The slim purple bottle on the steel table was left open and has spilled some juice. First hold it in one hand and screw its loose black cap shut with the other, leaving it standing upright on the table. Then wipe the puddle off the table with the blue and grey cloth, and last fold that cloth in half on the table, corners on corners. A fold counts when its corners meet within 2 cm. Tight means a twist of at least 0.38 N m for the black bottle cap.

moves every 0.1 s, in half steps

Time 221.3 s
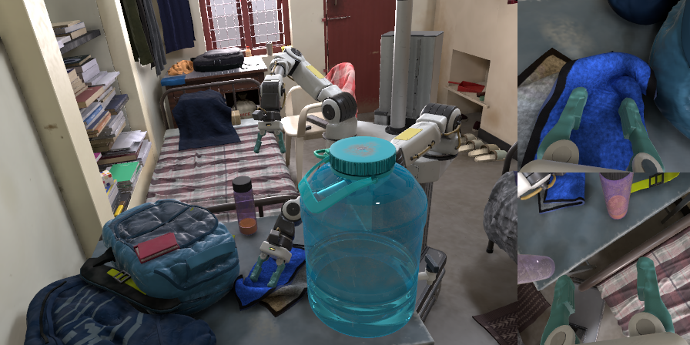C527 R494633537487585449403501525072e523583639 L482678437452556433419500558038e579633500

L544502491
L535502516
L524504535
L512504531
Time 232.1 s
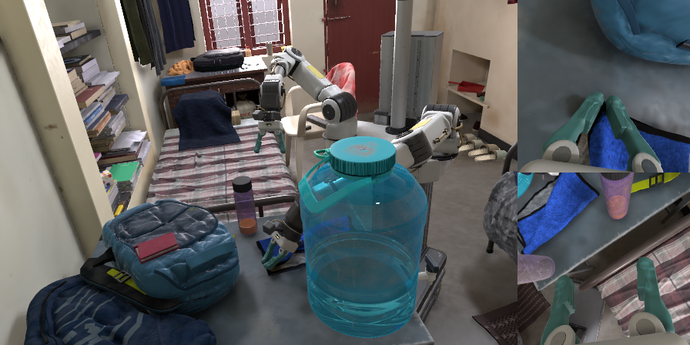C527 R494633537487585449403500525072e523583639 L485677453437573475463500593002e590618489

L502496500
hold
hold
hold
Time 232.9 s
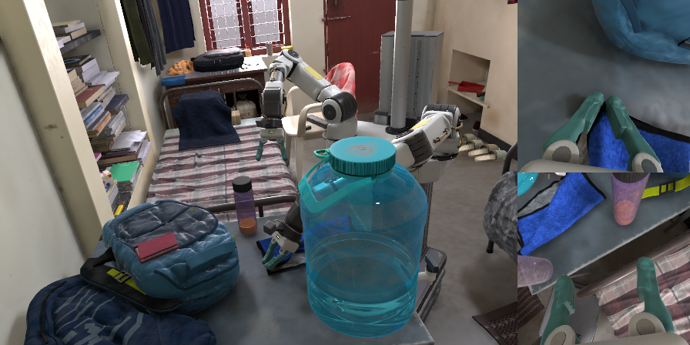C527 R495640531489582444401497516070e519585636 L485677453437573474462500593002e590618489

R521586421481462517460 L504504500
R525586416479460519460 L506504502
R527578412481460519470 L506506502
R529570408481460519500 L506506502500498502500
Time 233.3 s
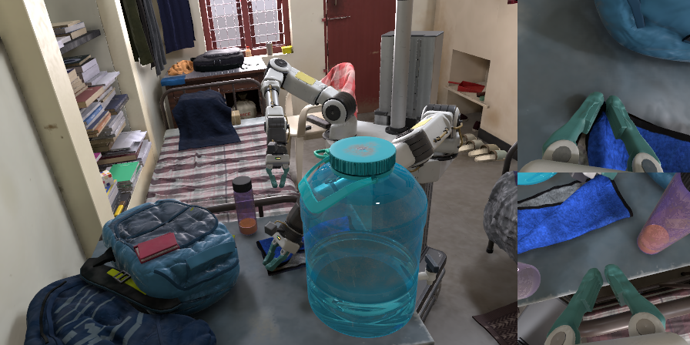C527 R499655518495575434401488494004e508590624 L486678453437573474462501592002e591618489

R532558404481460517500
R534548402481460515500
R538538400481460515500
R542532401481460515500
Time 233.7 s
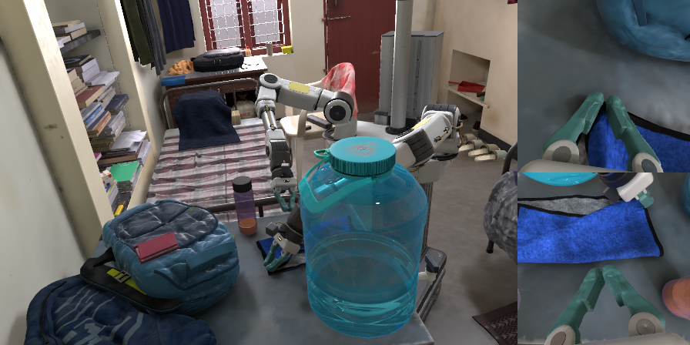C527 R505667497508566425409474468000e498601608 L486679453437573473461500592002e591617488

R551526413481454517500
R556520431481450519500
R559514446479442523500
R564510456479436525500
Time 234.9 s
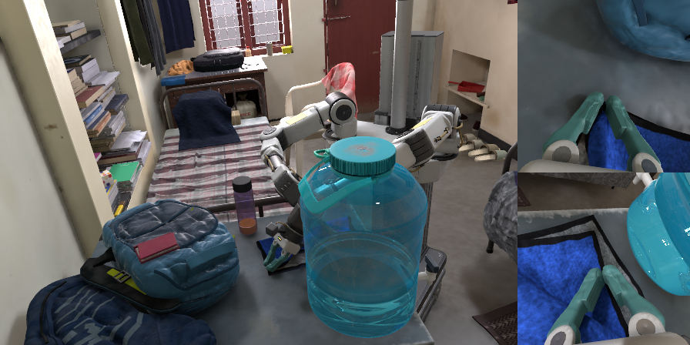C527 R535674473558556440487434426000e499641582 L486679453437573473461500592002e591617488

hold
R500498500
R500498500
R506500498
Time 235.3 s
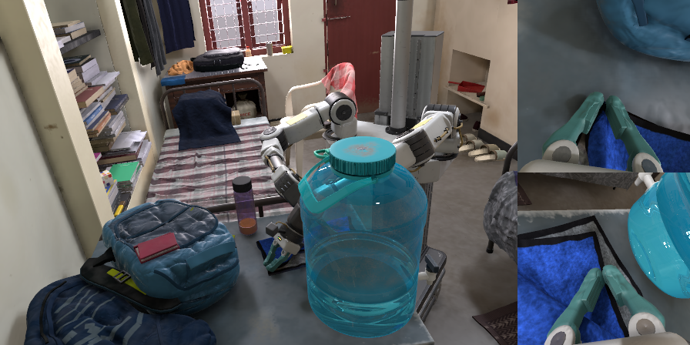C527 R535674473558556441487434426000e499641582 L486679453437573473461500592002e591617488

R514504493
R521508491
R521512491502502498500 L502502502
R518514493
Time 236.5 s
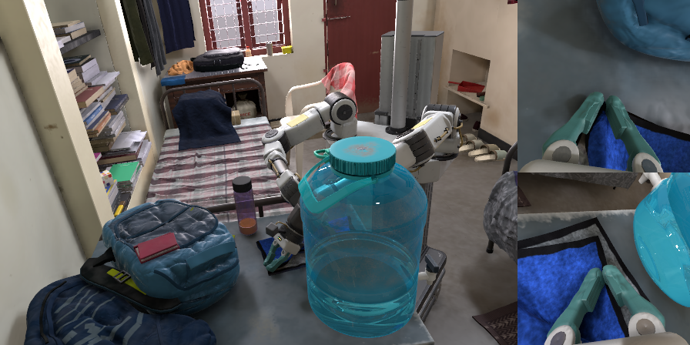C527 R539678470558556441486435425000e501643579 L486679453437572473461500592002e591618488

R502502500 L502506502
R506502500500498500500 L502508502
R510500497
R518500495500496500500
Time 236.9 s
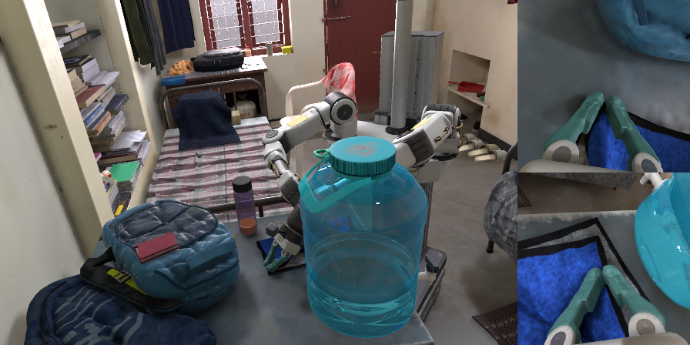C527 R540678470558556441487435425000e501643579 L486679453436572473461500592002e591618488

R522500493
R523500491500496500500
R523500491500496500500
R523500491500496500500
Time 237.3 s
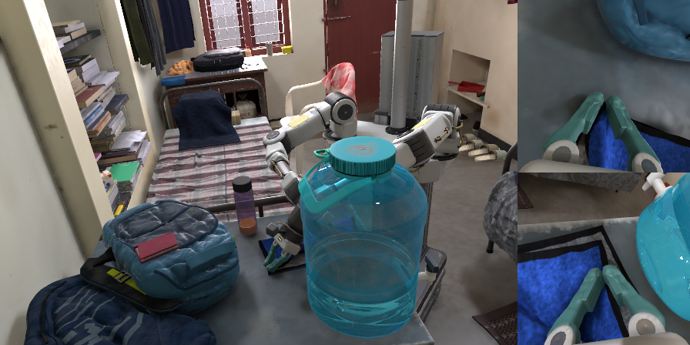C527 R544678469560556443488435425000e502643576 L486679453436572473461500592002e591618488

R524500493500496500500
R520500495
R516500495
R510500497
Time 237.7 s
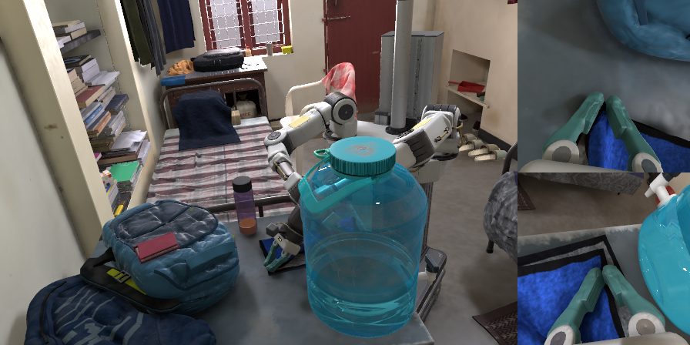C527 R547678467561556444490435425000e503643574 L486679453436572473461500592002e591618488

hold
hold
R502500500
hold
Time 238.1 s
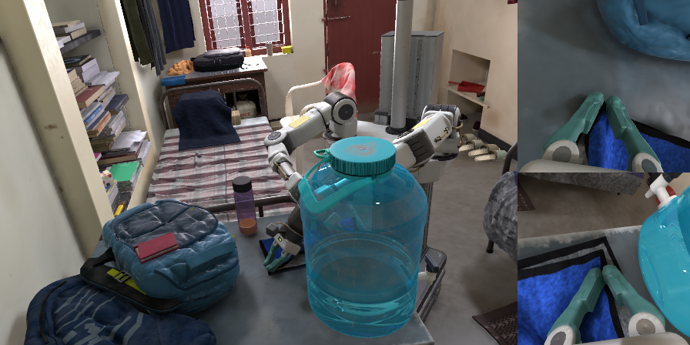C527 R548678467561556444490435425000e503643574 L486679453436572473461500592002e591618488

R500496500
R492486500500502500500
R476480503500510500500
R450484507500520502500
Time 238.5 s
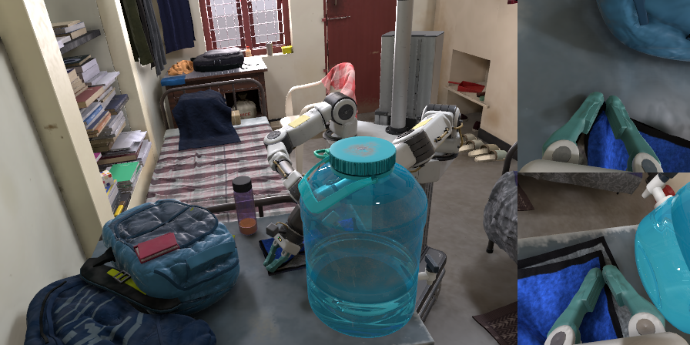C527 R546676467560556442488435425000e502642575 L486679453436572473461500592002e591618488

R434494508498526502500
R434500508498526500500
R448504507500522500500
R468512504500514500500
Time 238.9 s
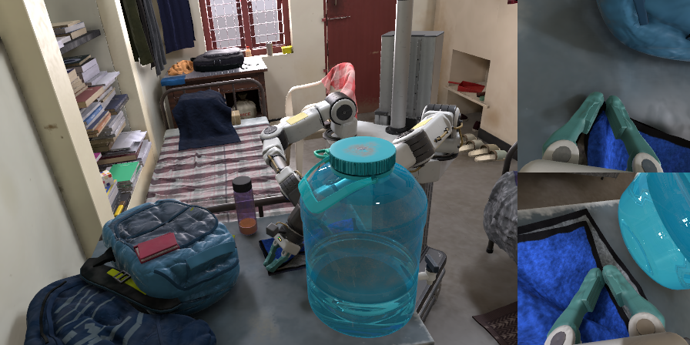C527 R534676469549556433477435428000e499639581 L486679453436572473461500592002e591618488

R492516500500504500500
R514514499500496500500
R528504500500490500500
R536500500500486500500
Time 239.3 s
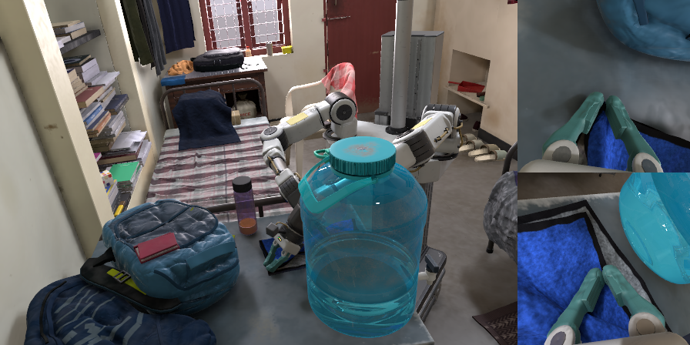C527 R535678469549556433477435428000e500641581 L486679453436572473461500592002e591618488

R540500498500484500500
R540500498500486500500
R540500498500486500500
R540500500500486500500
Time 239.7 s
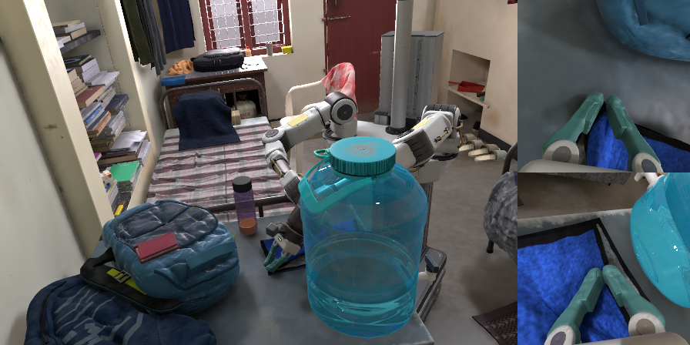C527 R541678468555556438484434426000e501642578 L486679453436572473461500592002e591618488

R538500500500486500500
R538500500500486500500
R532502500500488500500
R520500499500492500500
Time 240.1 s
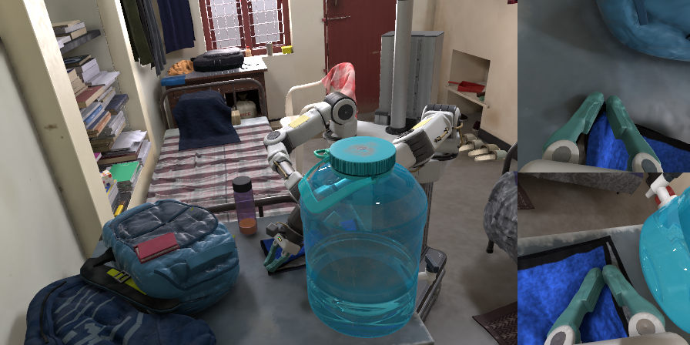C527 R548678468561556443490434425000e502643575 L486679453436572473461500592002e591618488

hold
hold
hold
L504504500500500498510
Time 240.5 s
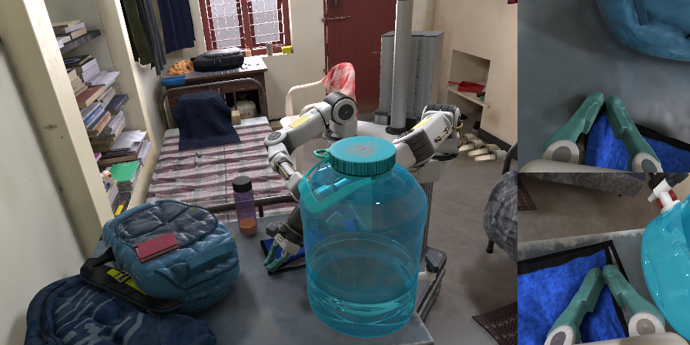C527 R549678468561556444492434425000e503643574 L486679453436572473461500592002e591618488

L504504500500498498513
L504502498
L504500496500496498519
L504500496
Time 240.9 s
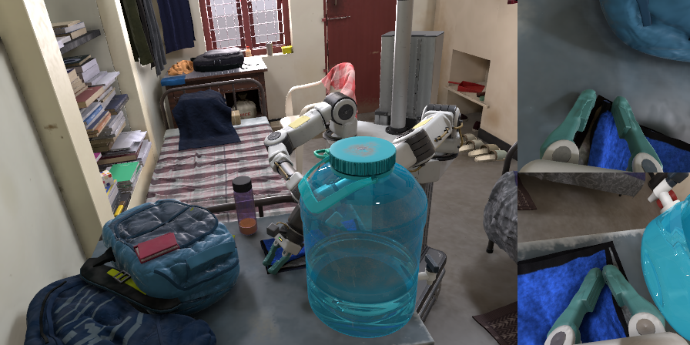C527 R549678468561556444492434425000e503643574 L487679452437573472460500592021e591617488

L504502496500496500506
R502500502 L504500494
L504500494500498500506
L504500494500498498500
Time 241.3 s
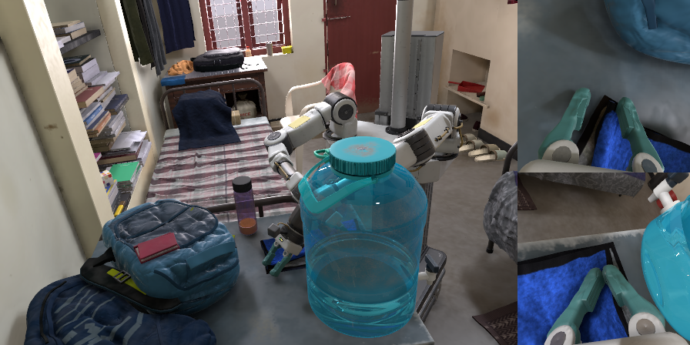C527 R549678468561556444492434425000e503643574 L487679451438573471458500591033e591617488

L504502494500496500500
L506502494
L506500494
hold
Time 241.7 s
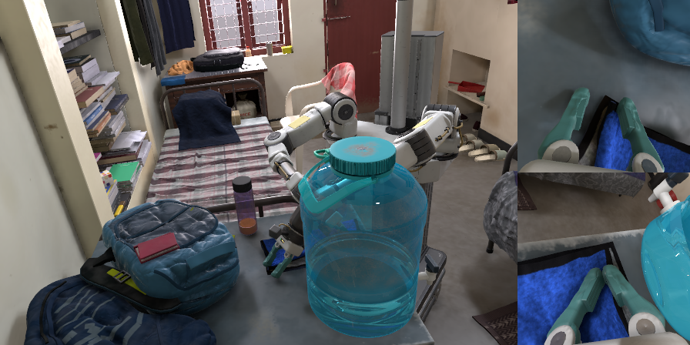C527 R549678468561556444492434425000e503643574 L488679450438573471457500590033e591617488

hold
hold
L500486500
L498470500
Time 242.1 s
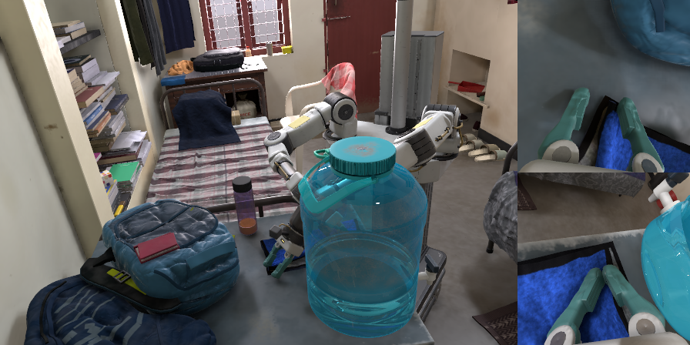C527 R549678468561556444492434425000e503643574 L488678449438573471457500590033e591617488

L496456506
L497450514
L499456518
L499464516
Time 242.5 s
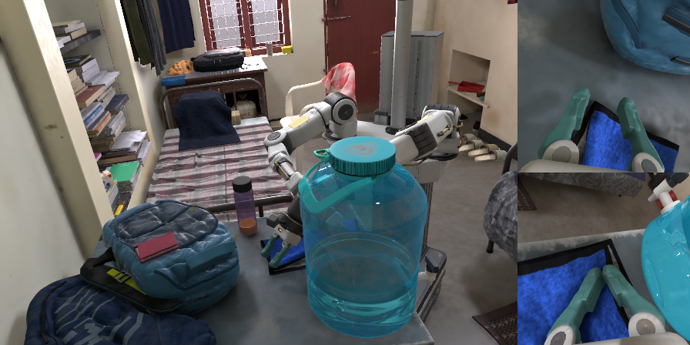C527 R549678468562556444492434425000e503643574 L487670451438573470457500590033e592612488

L499478510
L500490504
hold
R500500500
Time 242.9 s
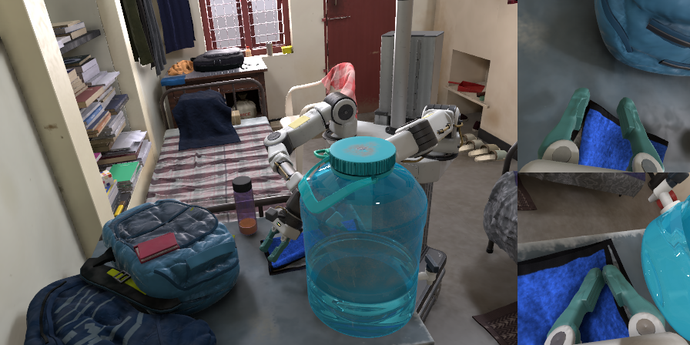C527 R549678468562556444492434425000e503643574 L487668452438573470457500590033e592610488

hold
L510486507500502498500
L525466517502506494500
L548444529502512492500
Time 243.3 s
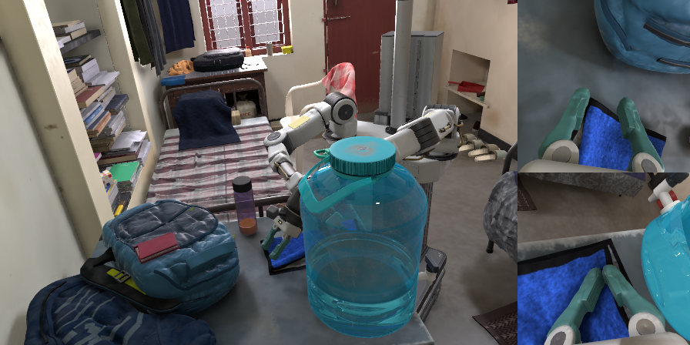C527 R549678468562556444492434425000e503643574 L488665453439574471458500591033e594608488

L569434544503518490500e565430484
L581434549505520488500
L581442551505518488500
L571456544505516490500
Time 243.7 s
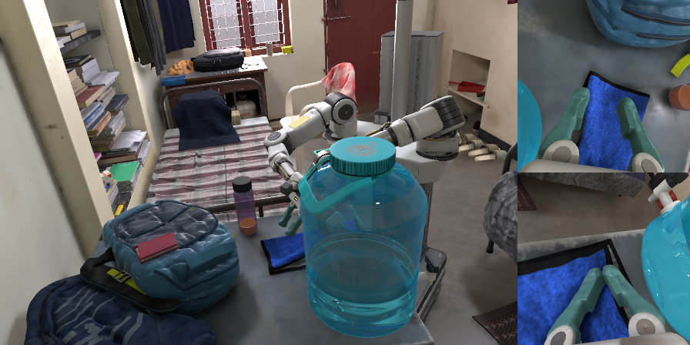C527 R549678468562556444492434425000e503643574 L502654462441578480468501595033e608595485

L554468535504512492500
L535480524504508494500
L517490513
hold
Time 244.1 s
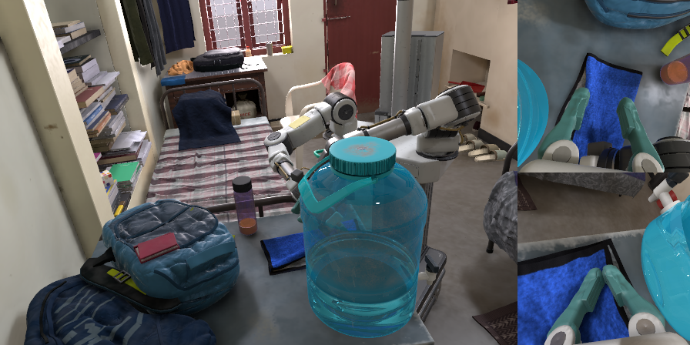C527 R549678468562556444492434425000e503643574 L510649466443581484474501597033e615590485

hold
hold
hold
hold
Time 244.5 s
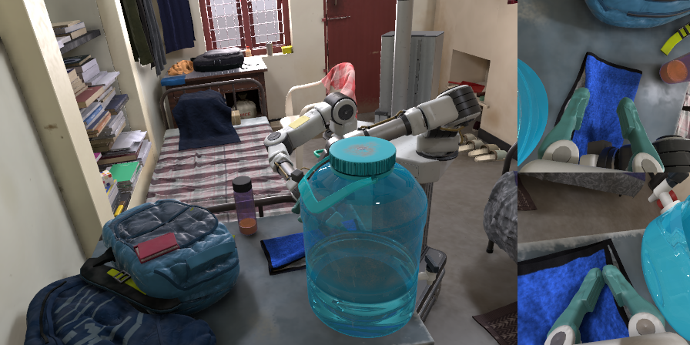C527 R549678468562556444492434425000e503643574 L510649466443581485474500597033e615590485

R498486502
R492472504500502500500
R469472512500506500500
R443482521500510500500
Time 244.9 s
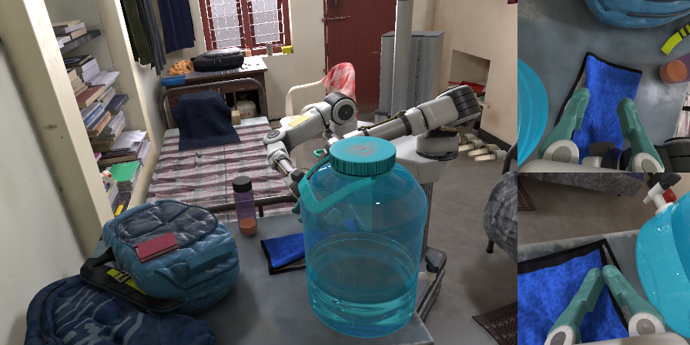C527 R547675469561556444491435425000e502641576 L510649466443581485474500597033e615590485

R424490530502516500500
R420492533502520498500
R432494530506526494500
R445494525509532487500e487484545
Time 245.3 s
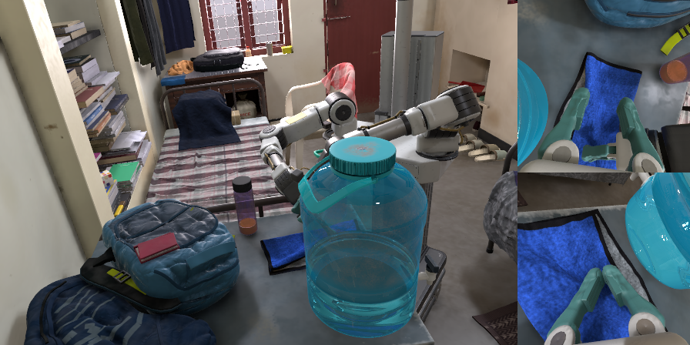C527 R532673474554556437480436426000e498640585 L510649467443581485474500597033e615590485

R457492523511536485500e486472539
R459490522511536483500
R459490522511536483500
R459490524511536483500
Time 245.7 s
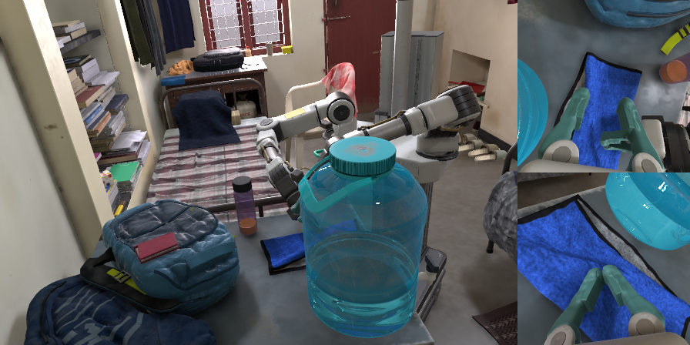C527 R524672479544556430456445429000e496635593 L510649467443581485474500597033e615590485

R461490524511536485500
R463490524511536485500
R463490526513538485500
R466488528513538483500
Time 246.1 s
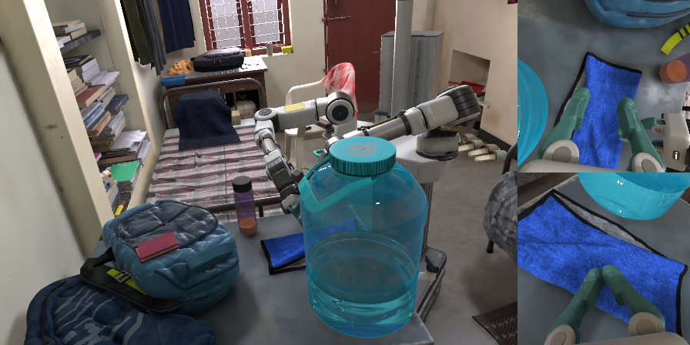C527 R516670483532557425435456439000e495627600 L509649467443581485474500597033e615590485

R468486532511536483500
R470484536509536483500
R469476550507534480500
R468468566503534476540 L502498502500500500539
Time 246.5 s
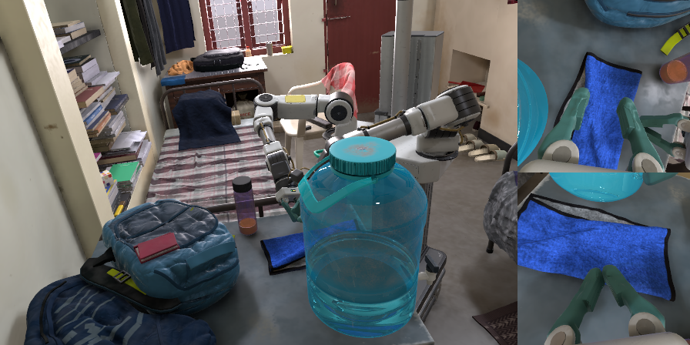C527 R510667490520559422417468454000e495615606 L509649466443581485474500597033e615590485

R470462578498532474540
R477458583496532474540
R479456585498532474540
R481458583498532474540e543468588
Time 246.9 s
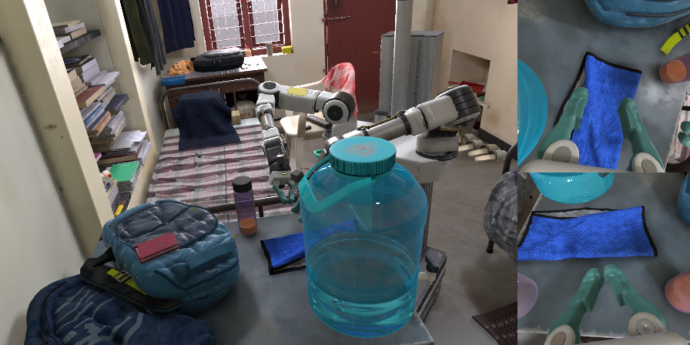C527 R505661504514556418406481471003e500609624 L509649467444581485474500597036e615590485

R483460579499530476540
R486464571497526480535
R489470557499522484500 L502498500
R492478543499516488500
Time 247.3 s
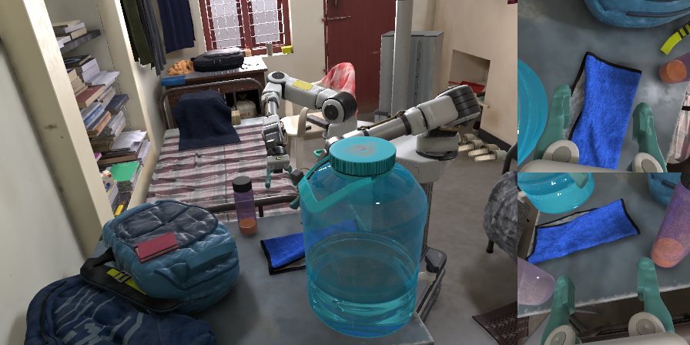C527 R501653520505553416400496492072e510604638 L509649467444581485474500597072e615590485

R495486522500508492500
hold
hold
hold
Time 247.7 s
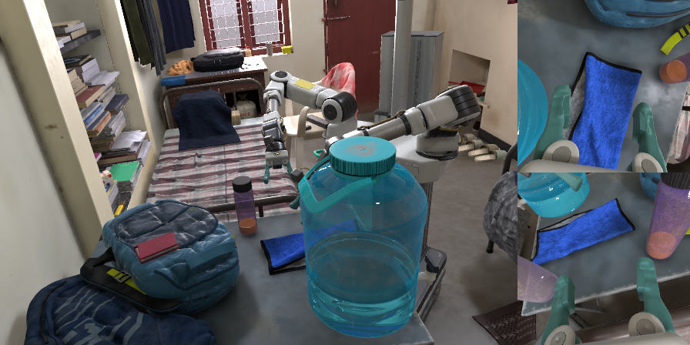C527 R500652523503553415400500496072e512605641 L509649467444581485474500597072e615590485

hold
hold
hold
R504498500
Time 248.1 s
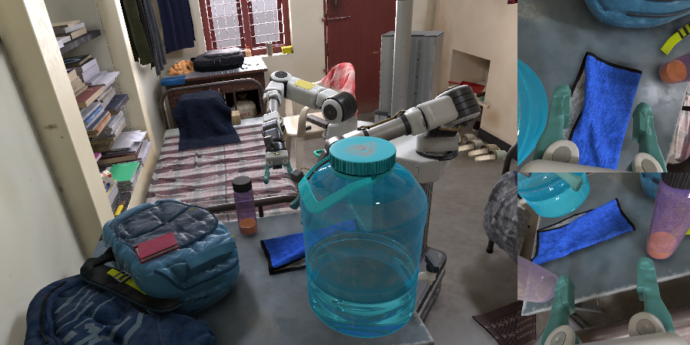C527 R500652523504553415400500496072e512605641 L509649467444581485474500597072e615590485

hold
hold
hold
hold
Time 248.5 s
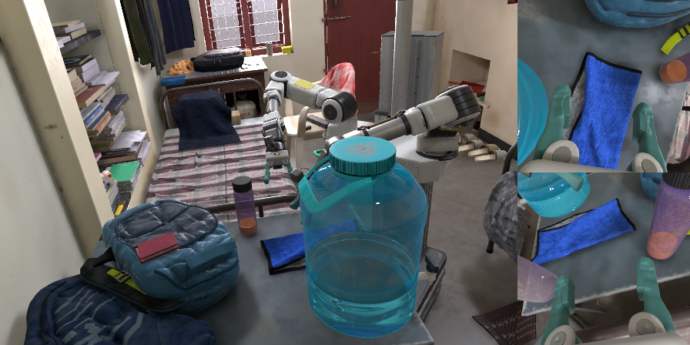C527 R501652522504553415400500496072e512605641 L509649467444581485474500597072e615590485

R502498500
hold
hold
hold
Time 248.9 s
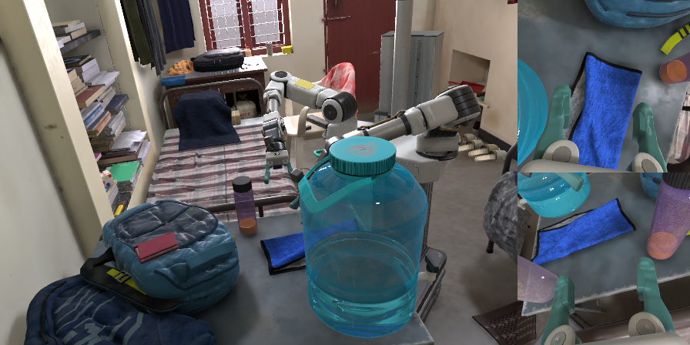C527 R501652522504553415400500496072e512605641 L509649467444581485474500597072e615590485

hold
hold
hold
hold
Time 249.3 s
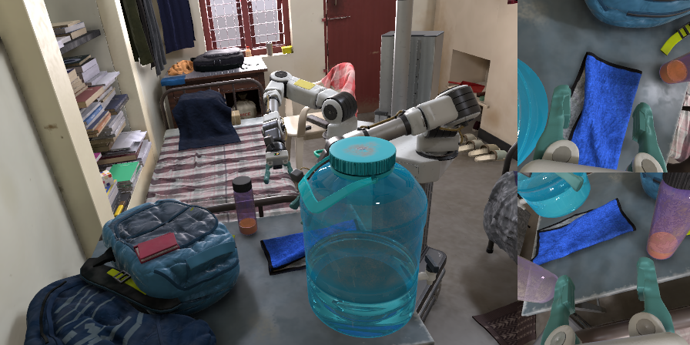C527 R501652522504553415400500496072e512605641 L509649467444581485474500597072e615590485

hold
hold
hold
hold
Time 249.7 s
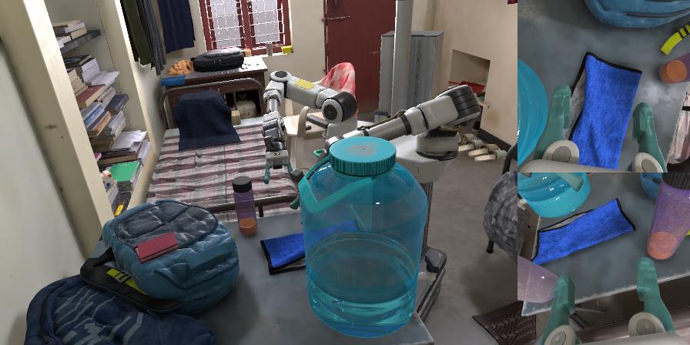C527 R501652522504553415400500496072e512605641 L509649467444581485474500597072e615590485

done
